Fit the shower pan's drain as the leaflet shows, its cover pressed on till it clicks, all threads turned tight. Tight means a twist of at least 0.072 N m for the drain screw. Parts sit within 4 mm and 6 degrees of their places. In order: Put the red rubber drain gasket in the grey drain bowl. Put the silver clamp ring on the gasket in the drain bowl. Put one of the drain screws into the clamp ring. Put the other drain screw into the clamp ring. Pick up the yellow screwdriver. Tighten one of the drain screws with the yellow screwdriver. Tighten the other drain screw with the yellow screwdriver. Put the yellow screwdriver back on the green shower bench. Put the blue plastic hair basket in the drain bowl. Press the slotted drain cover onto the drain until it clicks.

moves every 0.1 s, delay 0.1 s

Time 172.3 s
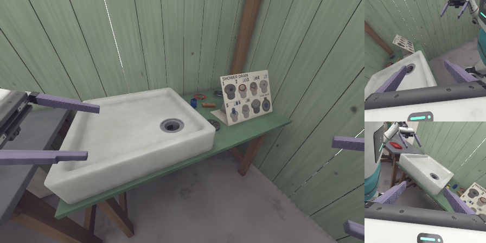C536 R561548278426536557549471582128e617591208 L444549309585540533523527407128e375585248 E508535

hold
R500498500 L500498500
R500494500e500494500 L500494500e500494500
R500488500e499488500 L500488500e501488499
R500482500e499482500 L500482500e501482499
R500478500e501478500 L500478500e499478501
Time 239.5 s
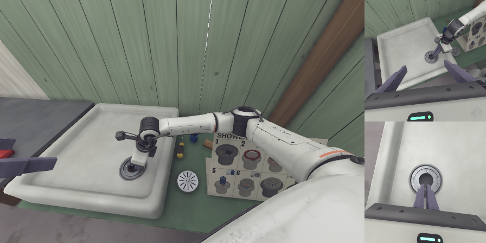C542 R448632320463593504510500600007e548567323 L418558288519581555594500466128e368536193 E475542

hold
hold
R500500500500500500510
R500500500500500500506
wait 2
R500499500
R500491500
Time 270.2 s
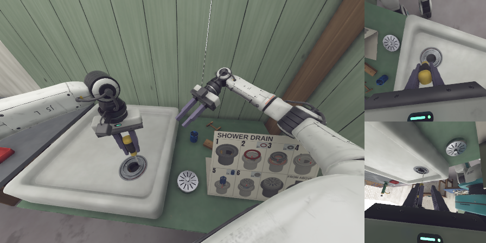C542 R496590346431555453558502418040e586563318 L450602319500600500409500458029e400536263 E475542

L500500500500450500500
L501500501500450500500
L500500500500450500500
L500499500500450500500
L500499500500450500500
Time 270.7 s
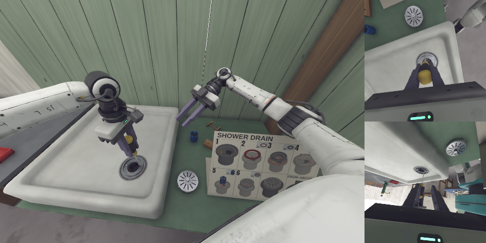C542 R496590346431555453558502418040e586563318 L450603319500600500491500400029e400536263 E475542

L501500500501450500500
L501500500501450500500
L500500500500450499500
L499500500500450499500
L500500500500450500500e500496500
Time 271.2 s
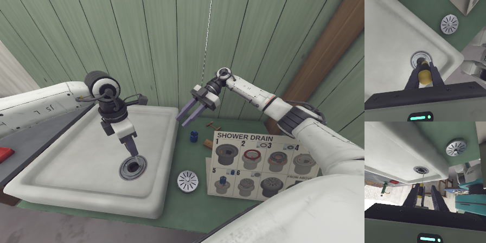C542 R496590346431555453558502418040e586563318 L450603319500600500570500429029e400536263 E475542

L500499500500450500500
L500499501500450500500
L500501500500450500500
L500500500500450500500
L500499500500450500500
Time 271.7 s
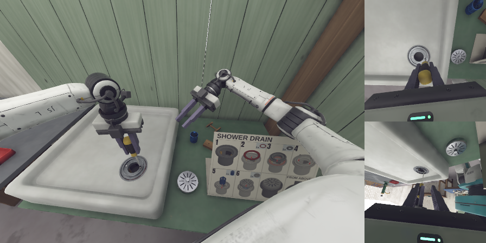C542 R496592346431555453558502418040e586564318 L450604319500600500599500517029e400536263 E475542

L500499500500450500500
L500500500500450500500
L500501500500452500500
L499504500500463500500
L499507500500480500500
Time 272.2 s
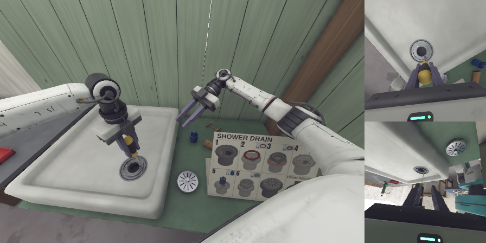C542 R496591346431555453558502418040e586564318 L450604319500600500544500590029e400536263 E475542

L500506500500511500500
L501503500500539500500
L501503500500551500500
L501503500500554500500
L501503500500555500500
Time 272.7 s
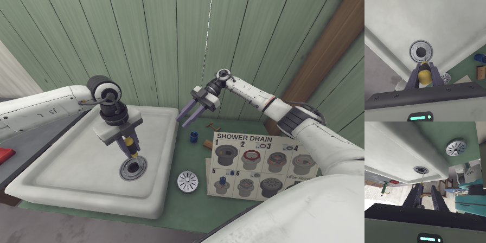C542 R496591346431555453558503418040e586564318 L450605319499600500569500573029e400536263 E475542

L501503500500555500500
L501503500500555499500
L501503500500555499500
L501503500500555499500
L501503500500554500500e499499499
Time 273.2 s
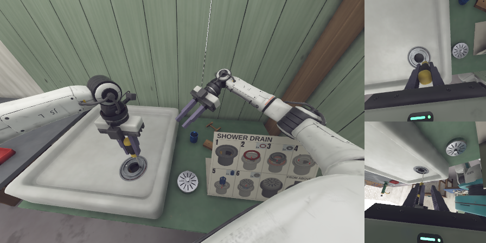C542 R496591346431555453558503418040e586564318 L450605319499600500598501479029e400537263 E475542

L501503500500554500500
L501503500500555499500
L500503500500555499500
L500503499500555499500
L501503499500555500500
